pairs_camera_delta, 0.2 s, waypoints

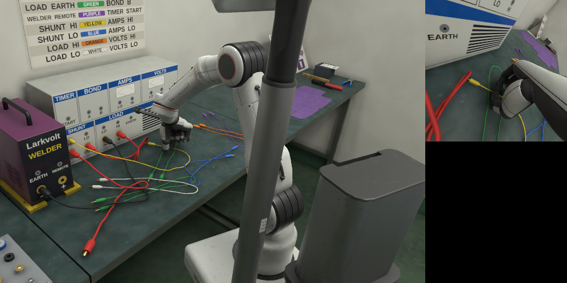R -179 32 1397, -15 85 50, 28 -45 85, 0, tips 26 58 155, 28 75 156, 9 62 94, -14 58 84, -30 58 76. Base. Camera 717, 8 -87 -49

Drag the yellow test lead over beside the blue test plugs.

position x=+0 y=+1 z=+0 rotation rx=-0.1 ry=+0.2 rz=+0.1 thumb thumb_x=+1 thumb_y=+15 thumb_z=-8 index index_x=+1 index_y=-14 index_z=-9 middle middle_x=+0 middle_y=+0 middle_z=-3 ring ring_x=-1 ring_y=+1 ring_z=-3 little little_x=+0 little_y=+1 little_z=-2 | base forward=+0 left=+0 turn_left=+0.0
